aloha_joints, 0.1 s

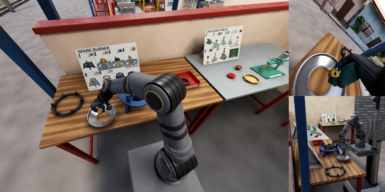R joints -11 22 20 106 37 31 -74, 421 298 897, 0 0 -100, 27 96 0, 23, tips 13 21 104, 17 56 105, 4 57 106. Torso joints 489. Base. Camera 14 139 1456, 62 -17 -77, -27 -96 0
[-0.198, 0.381, 0.356, 1.848, 0.643, 0.549, -1.289, 0.28, 0.013, 0.021, 0.104, 0.017, 0.056, 0.105, 0.004, 0.057, 0.106, 0.489, 0.000, 0.000, 0.000]

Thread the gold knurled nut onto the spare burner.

[-0.131, 0.302, 0.340, 1.707, 0.589, 0.858, -1.327, 0.10, 0.015, 0.041, 0.097, 0.017, 0.044, 0.101, 0.004, 0.049, 0.103, 0.489, 0.000, 0.000, 0.000]
